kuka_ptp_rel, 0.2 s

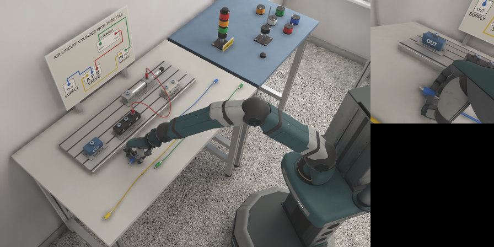R joints 26 47 79 12 34, 726 -285 848, 29 23 -93, 61 -79 0, 4, tips 17 32 107, 18 58 108, 7 44 74. Torso joints 528. Base. Camera 748 518 2095, -18 -59 -79, -96 29 0

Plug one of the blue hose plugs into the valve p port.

PTP_REL {A1 0.00, A2 -0.13, A3 0.03, A4 0.06, A5 -0.34}
GRIP(0.0)
SET_thumb({thumb_x 2.0, thumb_y 15.7, thumb_z -9.0})
SET_index({index_x 3.1, index_y -13.5, index_z -9.3})
SET_middle({middle_x 0.0, middle_y 0.0, middle_z -1.6})
